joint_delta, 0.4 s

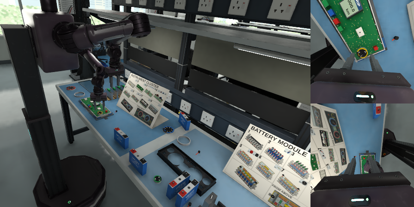R joints 110 35 -117 130 -68 3 89, 337 -118 291, -1 0 -100, -100 -4 1, 39. L joints 54 16 -103 97 -70 -37 48, 274 3 70, -1 -1 -100, 86 -51 0, 47. Torso joints 854. Base. Camera -199 -1078 764, 61 63 -48, 75 -65 9

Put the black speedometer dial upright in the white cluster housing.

R396536422416570384321549 L504498503510483495518500 B500500500
